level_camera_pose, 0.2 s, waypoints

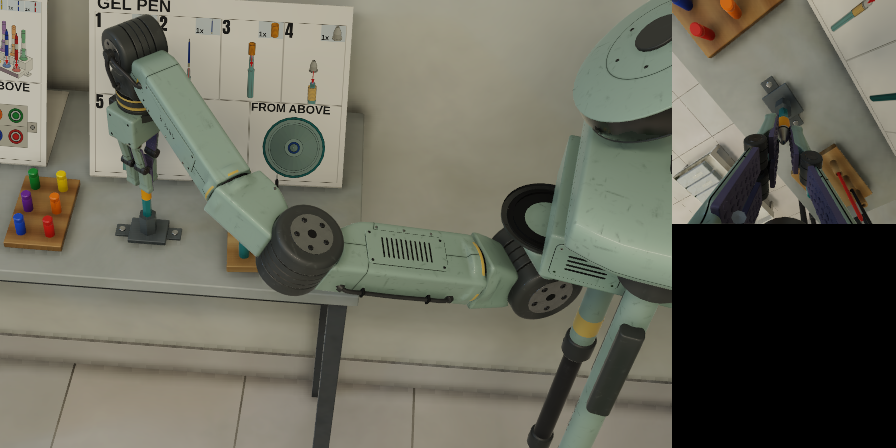R -200 1210 1208, 0 100 0, 59 0 81, 10. Camera 1341, 5 73 68, 100 -7 0
R450802552500600500559500581010

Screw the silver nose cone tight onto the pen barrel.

R450803552500600500559500581020
